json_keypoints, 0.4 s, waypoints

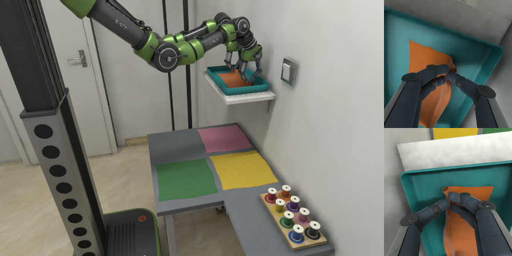R 734 -16 387, 0 0 -100, -100 0 0, 0, tips 0 -6 142, 12 8 144, -12 9 145. L 735 186 383, 0 0 -100, 98 20 0, 0, tips 0 6 142, 12 -7 145, -12 -9 145. Base. Camera 263 -1042 777, 17 85 -50, 98 -21 -3
{"right": {"points": [734.6, -16.0, 506.9, 744.3, -16.1, 386.9, 724.3, -16.0, 387.0], "thumb": [0.0, -6.5, 142.4], "index": [11.5, 8.4, 144.2], "middle": [-11.5, 8.9, 145.3]}, "left": {"points": [735.0, 186.5, 503.3, 745.0, 188.2, 383.3, 725.4, 184.3, 383.3], "thumb": [0.0, 6.2, 142.3], "index": [11.5, -7.5, 144.6], "middle": [-11.5, -8.7, 145.2]}, "base": [0.0, 0.0, 0.000]}

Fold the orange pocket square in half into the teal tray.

{"right": {"points": [747.6, -16.5, 496.6, 757.7, -16.6, 376.6, 737.7, -16.5, 376.6], "thumb": [0.0, 7.4, 135.3], "index": [11.5, -1.8, 139.9], "middle": [-11.5, -3.3, 139.8]}, "left": {"points": [749.4, 187.0, 493.8, 758.8, 188.4, 373.8, 739.2, 184.7, 373.8], "thumb": [0.0, -7.7, 135.2], "index": [11.5, 3.7, 139.4], "middle": [-11.5, 3.6, 139.7]}, "base": [0.0, -0.1, 0.000]}
